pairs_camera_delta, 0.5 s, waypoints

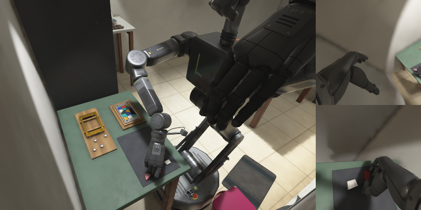R -2 284 828, -6 78 63, -17 61 -77, 20, tips 17 22 106, 17 71 108, 6 43 74, -10 40 66, -22 39 60. L 122 -8 295, -6 76 65, 85 -30 43, 96, tips 15 12 123, 21 -106 124, 4 -106 125, -13 -107 122, -28 -104 102. Base. Camera 756, 6 -76 -65

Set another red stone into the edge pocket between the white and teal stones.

R: position x=+0 y=-1 z=+1 grip=-6 thumb thumb_x=+1 thumb_y=+3 thumb_z=+0 index index_x=+1 index_y=-7 index_z=-1 middle middle_x=+0 middle_y=+0 middle_z=-1 ring ring_x=+0 ring_y=+0 ring_z=+0 little little_x=+1 little_y=+0 little_z=-1 | L: position x=+0 y=+0 z=+0 | base forward=+0 left=+0 turn_left=+0.0
